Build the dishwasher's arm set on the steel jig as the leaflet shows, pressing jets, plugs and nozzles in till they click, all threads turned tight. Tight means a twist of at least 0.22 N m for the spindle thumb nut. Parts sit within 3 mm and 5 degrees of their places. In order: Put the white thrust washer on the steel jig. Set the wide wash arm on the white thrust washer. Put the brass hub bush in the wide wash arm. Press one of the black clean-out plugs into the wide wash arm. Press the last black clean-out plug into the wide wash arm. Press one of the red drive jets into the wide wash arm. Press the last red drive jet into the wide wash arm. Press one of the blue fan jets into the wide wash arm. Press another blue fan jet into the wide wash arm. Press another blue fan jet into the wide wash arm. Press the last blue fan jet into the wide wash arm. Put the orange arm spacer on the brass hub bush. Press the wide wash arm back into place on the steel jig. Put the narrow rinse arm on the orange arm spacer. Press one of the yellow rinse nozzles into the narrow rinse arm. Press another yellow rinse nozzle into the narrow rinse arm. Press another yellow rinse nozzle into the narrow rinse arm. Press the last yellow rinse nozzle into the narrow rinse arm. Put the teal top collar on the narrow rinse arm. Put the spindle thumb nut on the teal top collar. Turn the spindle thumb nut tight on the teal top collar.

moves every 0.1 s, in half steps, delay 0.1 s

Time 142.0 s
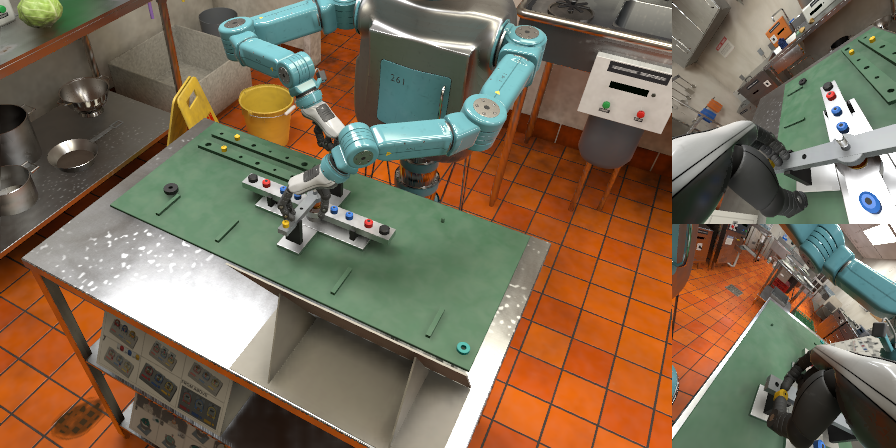C544 R504715533500600500571500429003t518533606i519558608m507545563e441677606 L488716483499600500600501500048t515485624i521422625m505421625e579672505

R520502484
R508504493
R502502498498500500500 Li500499500
hold
Lm500501500
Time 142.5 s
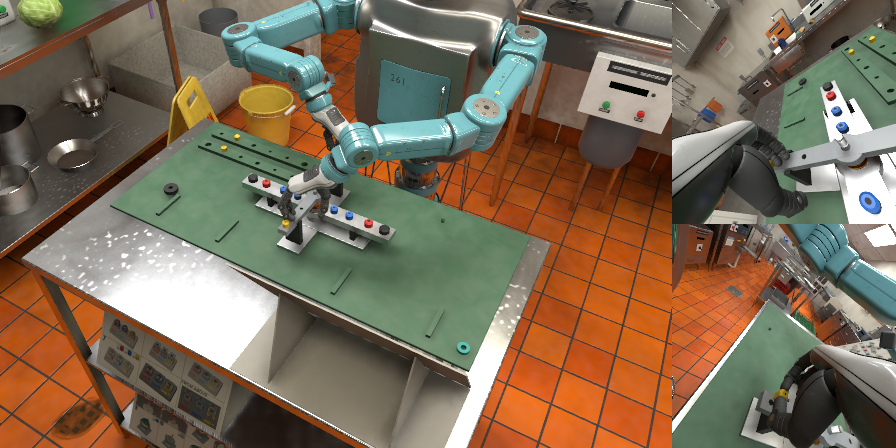C544 R508715530500600500571500430003t518533606i519558608m507545563e444677600 L488717483499600500600501500048t515485624i521422625m504421625e579672505

hold
hold
R498506500496500501500
R498512500492500500500
R498516500494500501500
R500516500e499500506
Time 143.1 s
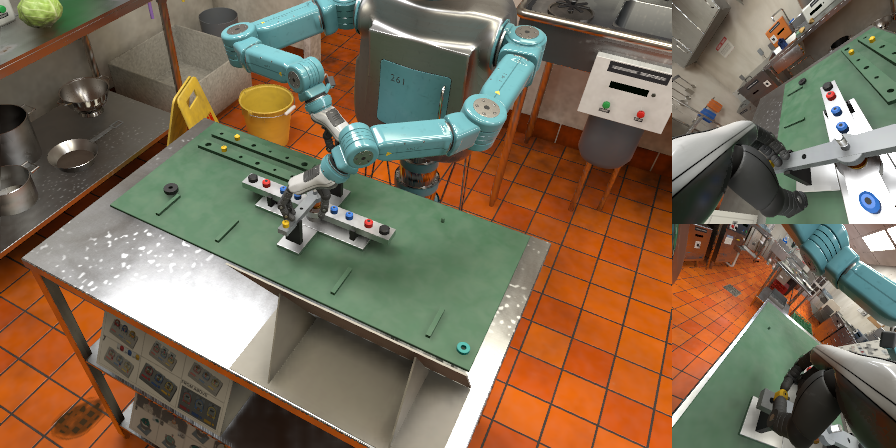C544 R507717529500600496571498430003t518533606i519558608m507545563e444678601 L488717483499600500600501500048t515485624i521422625m504422625e579672505

R500514500 Li500499501
R500510500
R500510500t501508496i501490494
Rt501509496i501489494 Lm500499500
Rt501511495i502487493 Li500499500
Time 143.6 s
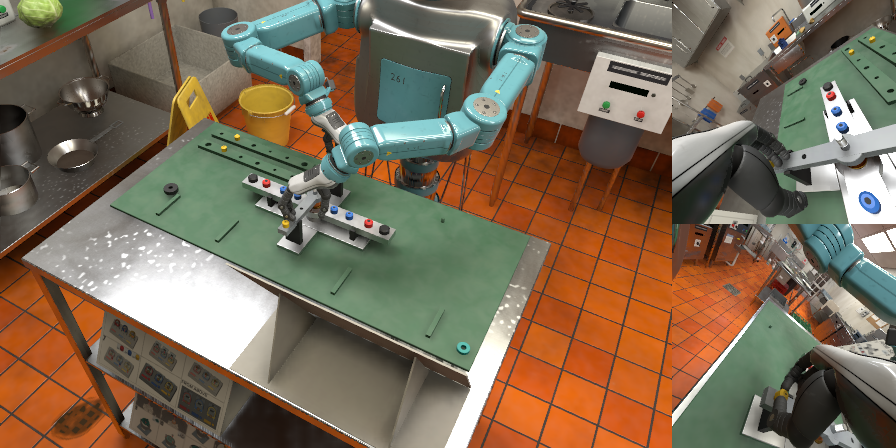C544 R507719529499600495571497430003t518533606i518558608m507545563e444678602 L488716483499600500600501501048t515485624i521422626m504422625e579672506

Rt501512494i503486492
Rt501514493i503485491
R498510500t502520489i504480486
R498518500t503521488i505479485
R500524500 Li500499499
R500530500
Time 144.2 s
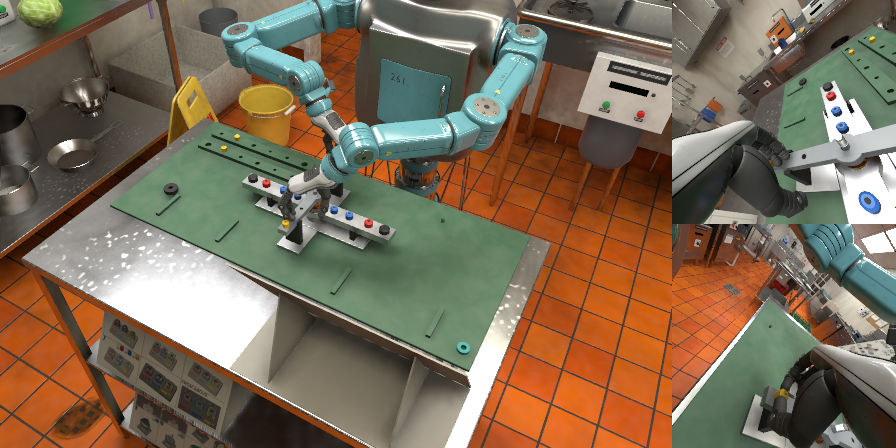C544 R507719529499600495571497430003t518533606i519558608m507545563e444679602 L488716483499600500600501501048t515485624i521422626m504421625e579672505

R498526500
Rt502521487
R498520500 Li500501500
R498514500
R498506500 Li500501501m500501501
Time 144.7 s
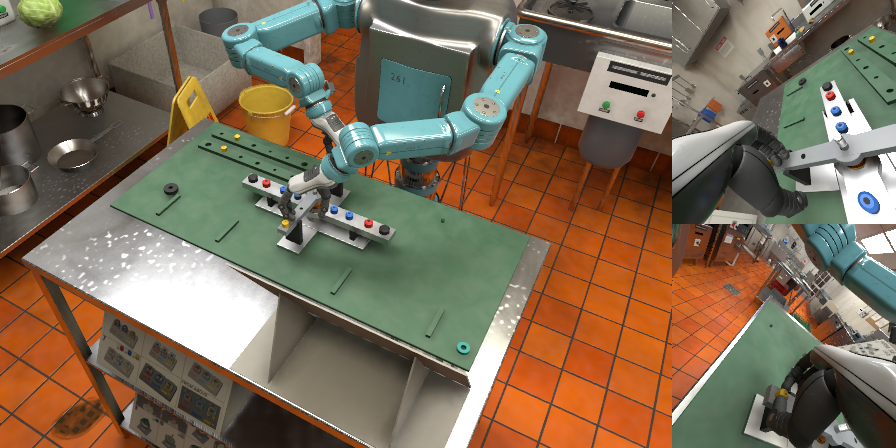C544 R507720529499600495571497430003t519533606i518558608m507545563e444679602 L488717483499600500600501501049t515485624i521421625m504421625e579672506

R498498500
R500496500
R500496500t501520488i504480486
Rt501516490i504483489m500501499
Rt500512493i502487492m500501498
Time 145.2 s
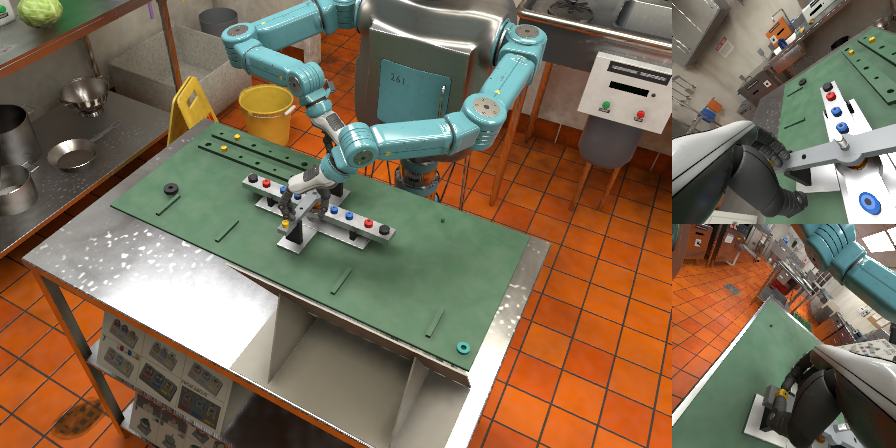C544 R507720529499600496571498430003t519533607i519558608m507545563e444679602 L488716483499600500600501500048t515485624i521422626m504422626e579672505

Rt500509495i502489494m500501499 Lm501499500
Rt500510494i499488493
R500500500m500500501 Li500499500
Rt503509495i501489493 Lm500499500
hold
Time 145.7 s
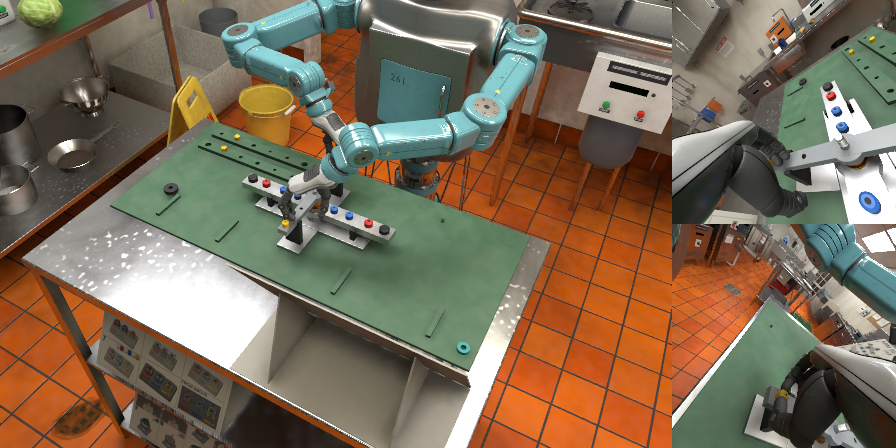C544 R507720530499600496571498430003t517533607i518558609m506546562e444679602 L488716483499600500600501501048t515485624i521422626m505422625e579672506

Rt502507496i502492495 L502502498
R500502500t500503499i500497499 L505490495
R500504500t499500500i499500500 L515476485500498498500m499500500
Rt499498500i499501500 L541472462500490500500
R498500500t499497500i499502500 L569480437500478500500e564484467
